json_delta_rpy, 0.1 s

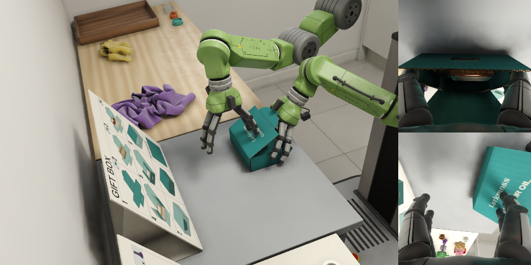R 545 -9 102, 0 24 -97, -98 -17 -4, 126, tips 19 -74 147, 18 74 147, -18 74 147, -18 -74 147. L 433 -30 30, 64 -1 -77, 1 100 0, 126, tips 19 85 140, 18 -86 140, -18 -85 140, -18 85 140. Base. Camera 797 732 769, -17 -76 -63, -94 31 -12

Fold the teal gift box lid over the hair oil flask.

{"left": {"position": {"x": -4.9, "y": 0.1, "z": 4.3}, "rotation": {"roll": 0.1, "pitch": 0.3, "yaw": 0.0}, "thumb": {"thumb_x": 0.0, "thumb_y": 4.1, "thumb_z": -3.0}, "index": {"index_x": 0.0, "index_y": -4.5, "index_z": -3.9}, "middle": {"middle_x": 0.0, "middle_y": -4.1, "middle_z": -3.1}, "ring": {"ring_x": 0.0, "ring_y": 4.3, "ring_z": -2.6}}}
